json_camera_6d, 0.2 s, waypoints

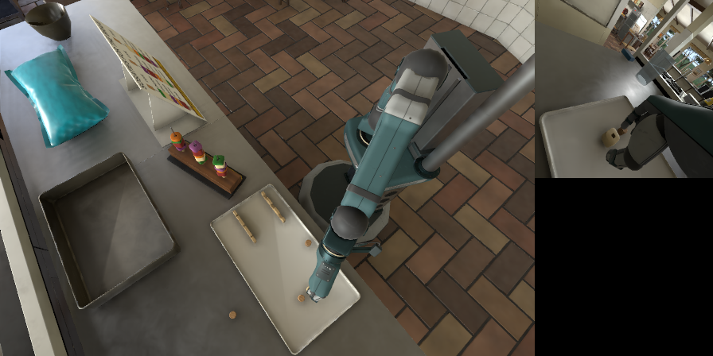R 136 280 694, 1 44 90, -48 79 -38, 27, tips 15 18 124, 15 76 126, 6 44 74. Camera 810, -1 -44 -90
{"arm": {"position": [0.136, 0.280, 0.694], "rotation": [0.878, 0.425, -0.221, -0.479, 0.790, -0.383], "gripper": 0.027, "thumb": [0.015, 0.018, 0.124], "index": [0.015, 0.076, 0.126], "middle": [0.006, 0.044, 0.074]}}

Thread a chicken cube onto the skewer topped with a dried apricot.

{"arm": {"position": [0.133, 0.287, 0.698], "rotation": [0.877, 0.426, -0.221, -0.480, 0.790, -0.383], "gripper": 0.027, "thumb": [0.015, 0.018, 0.124], "index": [0.015, 0.076, 0.125], "middle": [0.006, 0.044, 0.074]}}
